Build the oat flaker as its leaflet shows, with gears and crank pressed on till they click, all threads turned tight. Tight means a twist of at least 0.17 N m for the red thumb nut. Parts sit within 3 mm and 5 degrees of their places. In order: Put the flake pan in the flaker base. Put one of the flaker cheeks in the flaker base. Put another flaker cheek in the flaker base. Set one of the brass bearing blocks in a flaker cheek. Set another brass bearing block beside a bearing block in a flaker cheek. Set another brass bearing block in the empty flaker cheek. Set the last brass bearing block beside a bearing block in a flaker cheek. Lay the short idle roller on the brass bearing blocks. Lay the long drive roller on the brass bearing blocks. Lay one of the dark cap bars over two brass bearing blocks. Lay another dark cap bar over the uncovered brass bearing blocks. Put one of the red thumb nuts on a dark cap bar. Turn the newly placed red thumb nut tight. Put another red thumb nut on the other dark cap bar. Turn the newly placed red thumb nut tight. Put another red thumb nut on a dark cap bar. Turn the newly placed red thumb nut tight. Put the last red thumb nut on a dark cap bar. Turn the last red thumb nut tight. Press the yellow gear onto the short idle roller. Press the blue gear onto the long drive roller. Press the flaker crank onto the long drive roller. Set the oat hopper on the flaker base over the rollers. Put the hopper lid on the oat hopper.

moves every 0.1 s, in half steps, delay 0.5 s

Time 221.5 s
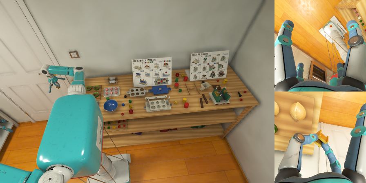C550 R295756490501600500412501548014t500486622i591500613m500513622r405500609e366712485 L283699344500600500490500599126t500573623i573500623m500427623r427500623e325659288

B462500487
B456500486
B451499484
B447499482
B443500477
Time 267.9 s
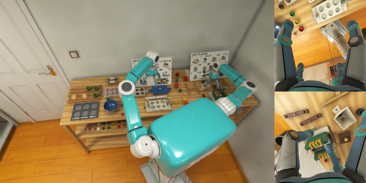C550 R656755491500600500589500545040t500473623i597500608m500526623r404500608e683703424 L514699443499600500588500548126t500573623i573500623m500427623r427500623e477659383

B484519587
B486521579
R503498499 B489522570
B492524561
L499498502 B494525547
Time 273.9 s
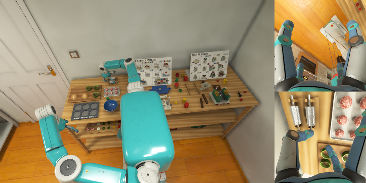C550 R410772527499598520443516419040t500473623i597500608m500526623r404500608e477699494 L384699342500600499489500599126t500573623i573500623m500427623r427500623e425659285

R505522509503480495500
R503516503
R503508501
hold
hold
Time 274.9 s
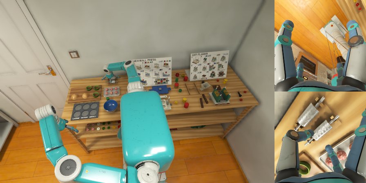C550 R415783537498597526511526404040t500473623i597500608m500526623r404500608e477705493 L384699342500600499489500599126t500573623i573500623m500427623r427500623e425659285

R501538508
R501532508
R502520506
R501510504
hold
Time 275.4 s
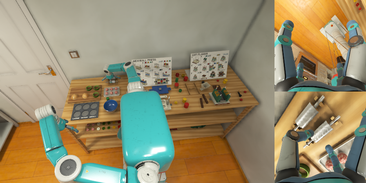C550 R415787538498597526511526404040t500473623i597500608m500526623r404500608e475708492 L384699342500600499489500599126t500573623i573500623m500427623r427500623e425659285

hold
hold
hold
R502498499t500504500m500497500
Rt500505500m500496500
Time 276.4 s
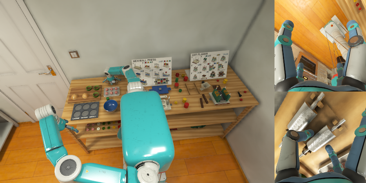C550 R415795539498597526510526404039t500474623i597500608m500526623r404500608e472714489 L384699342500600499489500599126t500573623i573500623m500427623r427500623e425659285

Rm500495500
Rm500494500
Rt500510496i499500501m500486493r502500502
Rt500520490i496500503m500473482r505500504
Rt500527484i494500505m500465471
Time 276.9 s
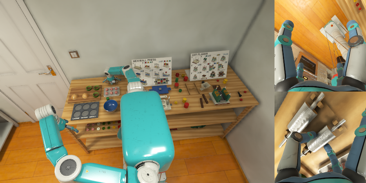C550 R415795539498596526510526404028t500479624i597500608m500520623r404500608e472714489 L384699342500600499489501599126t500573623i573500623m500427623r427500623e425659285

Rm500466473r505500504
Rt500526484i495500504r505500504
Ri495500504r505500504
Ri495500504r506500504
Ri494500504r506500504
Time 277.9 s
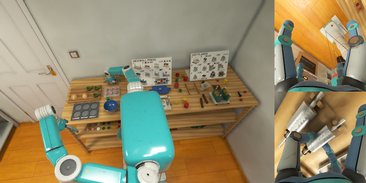C550 R415796539498597526510526404022t500480622i588500615m500516622r413500616e472715489 L384699342500600499489501599126t500573623i573500623m500427623r427500623e425659285

hold
hold
hold
hold
hold
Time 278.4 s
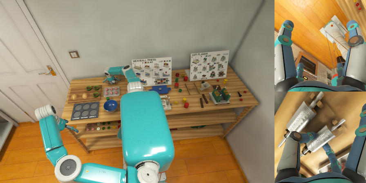C550 R415796539498597526510526404022t500480622i594500611m500516622r405500609e472715489 L384699342500600499489501599126t500573623i573500623m500427623r427500623e425659285

R500488500
R499476498
R496460489498498501500
R492452477496494499500
R480446460492490496500
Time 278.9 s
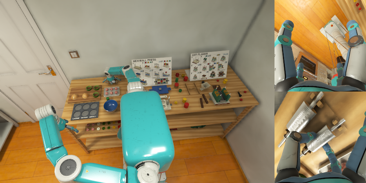C550 R415796539498597526510526404022t500480622i596500608m500516622r404500608e472715489 L384699342500600499489501599126t500573623i573500623m500427623r427500623e425659285

R474440441490488495500
R469438426488486496500
R467440420488482496500
R465442419488482496500
R462444418486482496500
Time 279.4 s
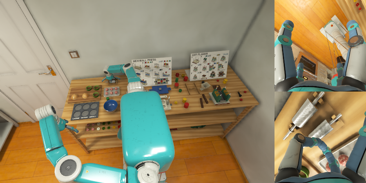C550 R413788537497597525512525404000t500494615i596500608m500502615r404500608e474709491 L384699342500600499489500599126t500573623i573500623m500427623r427500623e425659285

R462442418486482496500
R465442419486482496500
R469446426487484498500
R474454435489486497500
R480466452491490499500
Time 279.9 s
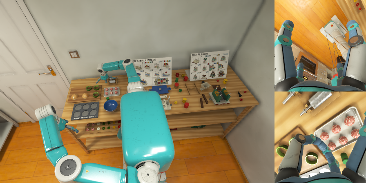C550 R405773517499599514527514405000t500493615i596500608m500501614r404500608e473700493 L384699342500600499489501599126t500573623i573500623m500427623r427500623e425659285

R487478468494494500500
R495488485
hold
hold
hold
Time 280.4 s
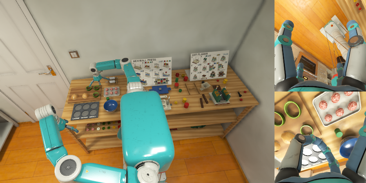C550 R395758496500600503542502409000t500493615i596500608m500501614r404500608e467697492 L384699342500600499489501599126t500573623i573500623m500427623r427500623e425659285

hold
R504496505t500497504i499500501m500497498r501500501
R508494512502502499500t500479508m500527509
R515498527504506501500t500478507m500529509
R523510543507510502500
R531524561511514503500m500514503
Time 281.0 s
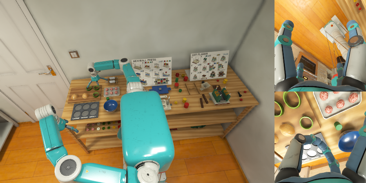C550 R393756492500600500545500411000t500493615i596500608m500501614r404500608e466697492 L384699342500600499489500599126t500573623i573500623m500427623r427500623e425659285

R537536574514518504500m500505501
R539542580514518504500e527492506
R540542582514518504500
R542544581514518504500t500501500
R543546578514518504500
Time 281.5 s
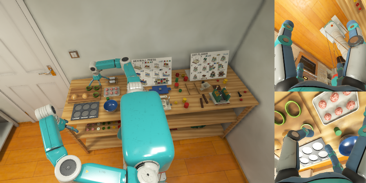C550 R397757499500600504540504408041t500472623i596500608m500526623r405500609e468695492 L384699342500600499489500599126t500573623i573500623m500427623r427500623e425659285

R540544575513518506500
R535544568513516506500
R528544554509512503500
R518538536507508502500
R508528518
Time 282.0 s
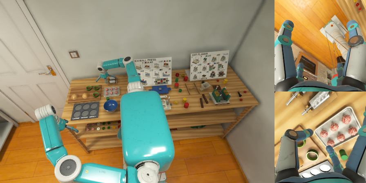C550 R408770521499599517523517404044t500471623i596500609m500529623r405500609e475695494 L384699342500600499489500599126t500573623i573500623m500427623r427500623e425659285

R504518507
hold
R502500499
hold
hold
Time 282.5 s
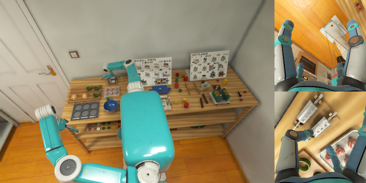C550 R415782536498597525511526404044t500472623i596500609m500529623r405500609e477702493 L384699342500600499489500599126t500573623i573500623m500427623r427500623e425659284

R501508504
R501518508500502500500
R499526509
R499528509
R501524508
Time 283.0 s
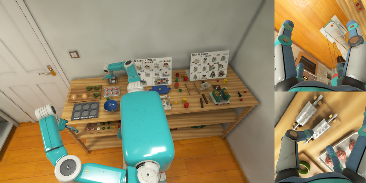C550 R415783536497597526511526404044t500472623i596500609m500529623r405500609e477704493 L384699342500600499489500599126t500573623i573500623m500427623r427500623e425659284

R502520506
R502520506
R500520506
R500514506
R501510502
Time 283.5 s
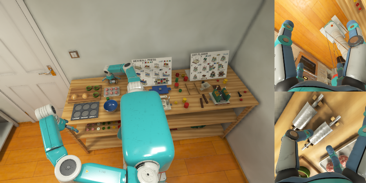C550 R415790538498597526510526404044t500472623i596500609m500529623r405500609e474709491 L384699342500600499489500599126t500573623i573500623m500427623r427500623e425659284

hold
hold
hold
hold
Rt500504500i501500500m500496500r499500500
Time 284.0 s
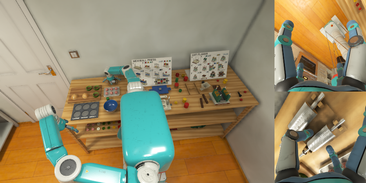C550 R414795540498597526510526404044t500472623i596500609m500529623r405500609e471714489 L384699342500600499489500599126t500573623i573500623m500427623r427500623e425659284

Rm500495500
Rt500505500m500495500
Rt500505500m500495500
Rt500505500m500495500
Rt500505500m500495500
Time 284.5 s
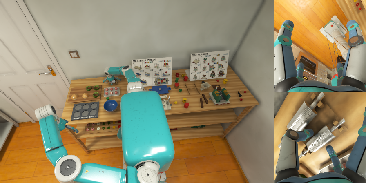C550 R414796540498597526510526404044t500472623i596500609m500529623r405500609e471715489 L384699342500600499489500599126t500573623i573500623m500427623r427500623e425659284

Rt500499500m500495500
Rt500499500m500495500
Rm500495500
Rt500508497m500492496
Rt500518492i497500502m500478487r503500502
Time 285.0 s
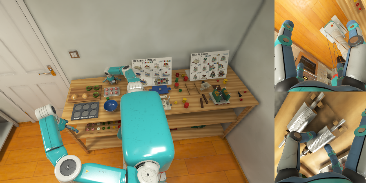C550 R414795540498597526510526404030t500479623i597500608m500522623r404500608e471715489 L384699342500600499489500599126t500573623i573500623m500427623r427500623e425659285

Rt500527484i495500505m500467475r505500505
Rt500527483i495500505m500466473r505500505
Rt500527483i495500504m500466473r505500504
Ri495500504r505500504
Ri494500505r506500505
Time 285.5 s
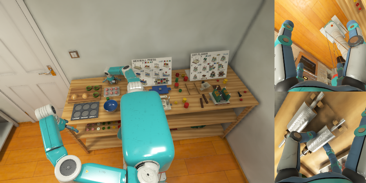C550 R414795540498597526510526404025t500479623i596500608m500517623r404500608e471715489 L384699342500600499489500599126t500573623i573500623m500427623r427500623e425659285

hold
Ri506500496r494500496
Ri505500496r495500496
Ri506500495r494500495
Ri507500494r493500494
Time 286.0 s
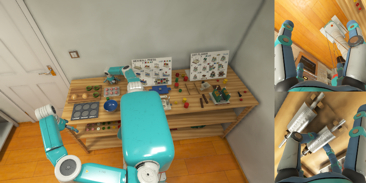C550 R414796540498597526510526404023t500481622i588500616m500517622r412500616e471715489 L384699342500600499489501599126t500573623i573500623m500427623r427500623e425659285

Ri508500493r492500493
hold
hold
hold
hold
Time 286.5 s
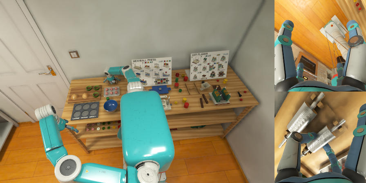C550 R414796540498597526510526404023t500481622i591500613m500517622r409500613e471715489 L384699342500600499489501599126t500573623i573500623m500427623r427500623e425659285

hold
R503490501
R503482501
R501470502
R500462500
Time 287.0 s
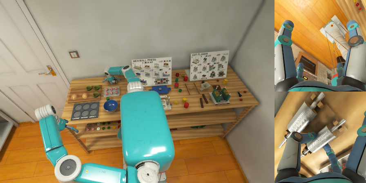C550 R414796540498597526510526404023t500481622i598500607m500517622r402500607e471715489 L384699342500600499489500599126t500573623i573500623m500427623r427500623e425659285

R499460498
R500464500
R500478500
R502488499
hold
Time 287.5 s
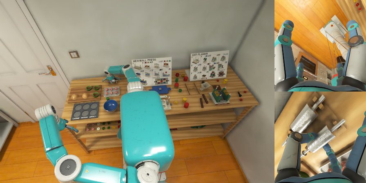C550 R415792540498597526510526404022t500481622i598500607m500517622r402500607e472713490 L384699342500600499489501599126t500573623i573500623m500427623r427500623e425659285

hold
R502486499
R499476498
R496464489498498501500
R490454476497494499500
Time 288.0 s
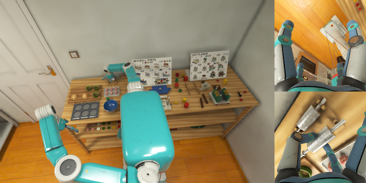C550 R414787540498597526510526404022t500481622i598500607m500517622r402500607e474709491 L384699342500600499489501599126t500573623i573500623m500427623r427500623e425659285

R484448457495490497500
R474448441491488497500
R470450428488486496500
R465452419488484496500
R463452415488482496500
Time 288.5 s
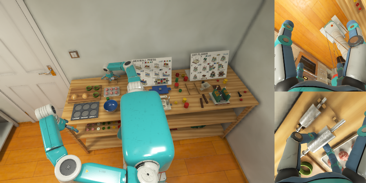C550 R414782538497597525511525404022t500481622i598500607m500517622r402500607e475706492 L384699342500600499489501599126t500573623i573500623m500427623r427500623e425659285

R465454415486482496500
R466454417486482496500
R466456417486482496500
R468458422487484498500
R473462433489486497500
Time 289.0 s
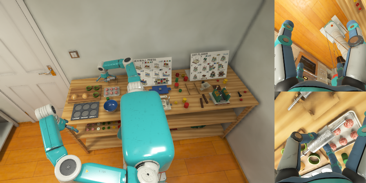C550 R406769520499599516525516404022t500481622i598500607m500517622r402500607e475698493 L384699342500600499489501599126t500573623i573500623m500427623r427500623e425659285

R480472452491490499500
R487480468494492500500
R495488485
hold
hold
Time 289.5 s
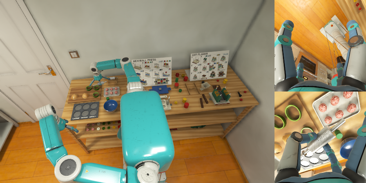C550 R396758498500600503541503409022t500481622i598500607m500517622r402500607e469696492 L384699342500600499489501599126t500573623i573500623m500427623r427500623e425659285

hold
hold
hold
B495500494
B485500483
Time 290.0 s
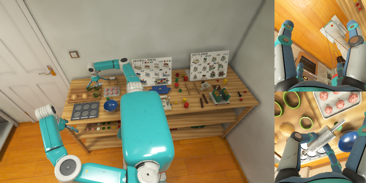C550 R393756492500600500545500411022t500481622i598500607m500517622r402500607e466697492 L384699342500600499489501599126t500573623i573500623m500427623r427500623e425659285

B475500470
R516492503 B465500459
L510494503 B456500446
R504494500 B449500435
B443499424
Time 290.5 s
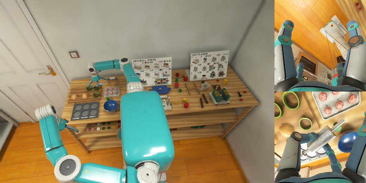C550 R395756493501600500544500410022t500481622i598500607m500517622r402500607e467697492 L384700343500600500490500599126t500573623i573500623m500427623r427500623e426659285

R504494500 B438499414
L504496500 B434499404
R504494500 L504496500500502500500 B433499399
B434498398
R500496500500502500500 B438497398
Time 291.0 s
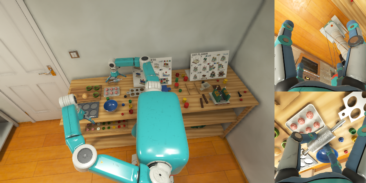C550 R443756506500600500530500405022t500481622i598500607m500517622r402500607e508697494 L409699360500600499505501600126t500573623i573500623m500427623r427500623e439659295

B443497401
B448496407
R497494497 B455495416
B464495425
R494496501 B474494436
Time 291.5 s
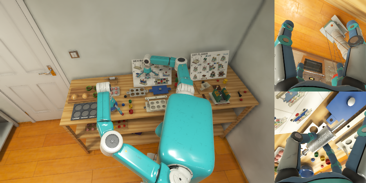C550 R521756514500600500505500400022t500481622i598500607m500517622r402500607e580696486 L452699380500600499531501595126t500573623i573500623m500427623r427500623e464659310

R493498502 B484494448
R494498501 L496500499 B494494462
R496496499 B500493473
R494496501501498498500 L496500500500498500500 B504493479
R496494500 L497498498 B506492475
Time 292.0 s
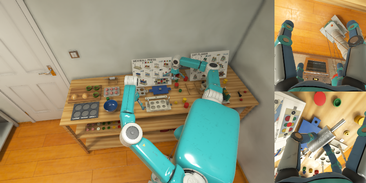C550 R580755507500600500484500401022t500481622i598500607m500517622r402500607e635696467 L486699390499600500549501587126t500573623i573500623m500427623r427500623e484659320

R501496498500500500500 B508491471
B509490466
L502498501 B511488460
B512487452
R503496499 L502498501 B514486448
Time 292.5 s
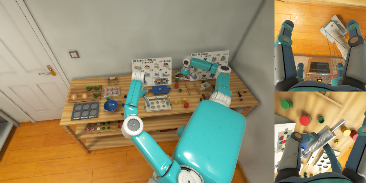C550 R602756505501600500473500404022t500481622i598500607m500517622r402500607e654697457 L494700400499600500558501581126t500573623i573500623m500427623r427500623e487659329

B515483449
B515481446
B515479443
B516477442
B515474443
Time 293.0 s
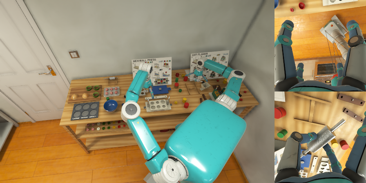C550 R633756500501600500454500411022t500481622i598500607m500517622r402500607e673697443 L506699420499600500574501567126t500573623i573500623m500427623r427500623e484659350

R500496502 B514472444
B514470447
B513468451
B511466456
B510464463
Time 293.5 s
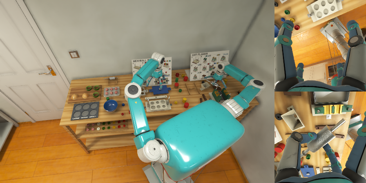C550 R671756484500600500431500428022t500481622i598500607m500517622r402500607e693697419 L527699443499600500590501544126t500573623i573500623m500427623r427500623e486659382

B508461472
B505460480
R498494501 B503458488
B501457498
R499494498 B500455509
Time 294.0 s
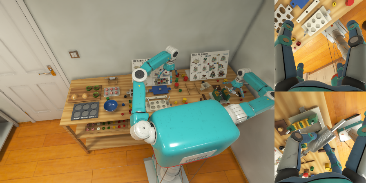C550 R701756461500600500414500449022t500481622i598500607m500517622r402500607e706697391 L551699459499600500598501519126t500573623i573500623m500427623r427500623e496659411

L497496497
hold
hold
hold
hold
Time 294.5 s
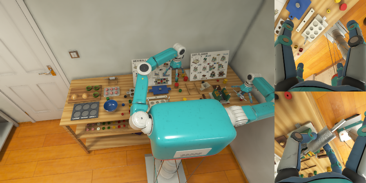C550 R711756451500600500409500458022t500481622i598500607m500517622r402500607e708697378 L561700465499600500600501508126t500573623i573500623m500427623r427500623e503659425

hold
hold
hold
hold
hold
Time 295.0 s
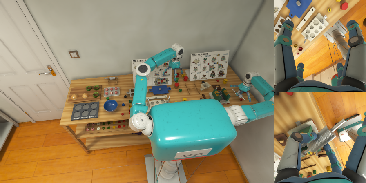C550 R710756452500600499410500457022t500481622i598500607m500517622r402500607e708697380 L560699464499600500600501509126t500573623i573500623m500427623r427500623e502659423

R499486496 B500500497
R501476496500502500500 L501496496
R501470497500510500500 L505498496
R497472503500520500500 L502498499500500500500
R489480517502534499500 L499496498
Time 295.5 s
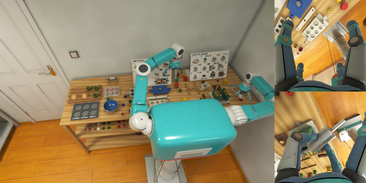C550 R710756453500600499410500457022t500481622i598500607m500517622r402500607e708697380 L560700464499600500600501510126t500573623i573500623m500427623r427500623e502659424

R482492528500546500500 L497496497
R479506535500558500500 L497498499
R475514538500564500500 L497498499
R475518538500568500500
R477516536500570500500 L499496496
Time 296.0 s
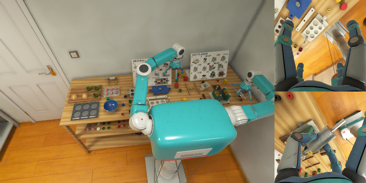C550 R710751453500600500405500467022t500481622i598500607m500517622r402500607e708695380 L561699464499600500600501509126t500573623i573500623m500427623r427500623e503659424

R476516534502568499500
R477518536502568499500
R479518537500570500500
R479516535500570500500
R476516534500568500500
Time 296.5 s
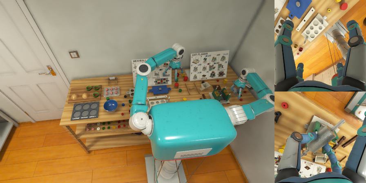C550 R704755463499600499403500525022t500481622i598500607m500517622r402500607e704702389 L561699464499600500600501509126t500573623i573500623m500427623r427500623e503659424

R476518534500568500500
R480520533500564500500
R481520530500558500500
R485522522500544500500
R490522514500530500500
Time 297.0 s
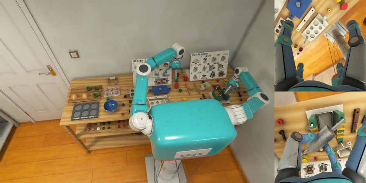C550 R698761473498600500438499579022t500481622i598500607m500517622r402500607e697709400 L561699464499600500600501509126t500573623i573500623m500427623r427500623e503659424

R496518506500516500500
R498512501500506500500
R499504498
hold
hold
